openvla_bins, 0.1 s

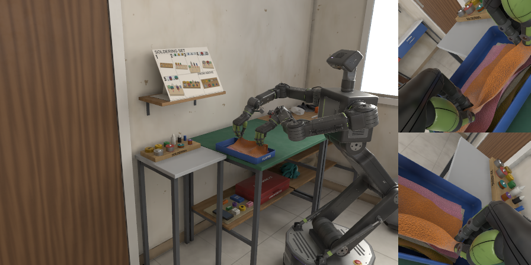R 257 20 1991, -2 95 31, -87 14 -48, 0, tips 16 38 125, 22 51 126, 4 50 126, -13 47 122, -28 49 110. L 356 62 1876, -12 96 27, 95 3 33, 0, tips 15 -37 126, 20 -52 126, 4 -52 127, -13 -47 122, -28 -49 109. Base. Camera 711, 0 -95 -31

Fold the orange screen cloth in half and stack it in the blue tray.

127 123 125 128 129 127 0 128 128 128 128 128 128 128 128 128 128 128 128 128 128 128 127 124 126 129 129 126 0 128 128 128 128 128 128 128 128 128 128 128 128 128 128 128 128 128 128
